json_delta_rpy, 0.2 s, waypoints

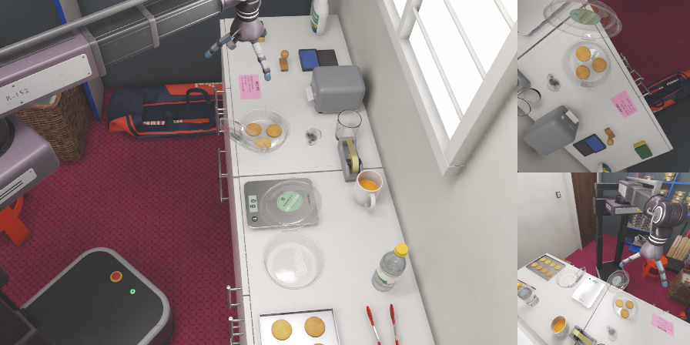R 745 -177 347, 0 0 -100, 31 95 0, 142, tips 0 -109 127, 96 55 129, -96 55 129. Camera -102 -875 1337, 46 34 -82, 63 -77 3

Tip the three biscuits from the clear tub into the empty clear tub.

{"arm": {"position": {"x": 30.1, "y": -38.1, "z": -0.1}, "rotation": {"roll": 0.0, "pitch": 0.0, "yaw": -5.0}, "thumb": {"thumb_x": 0.0, "thumb_y": -0.4, "thumb_z": -0.4}, "index": {"index_x": 0.2, "index_y": 0.2, "index_z": -0.3}, "middle": {"middle_x": -0.2, "middle_y": 0.2, "middle_z": -0.3}}}
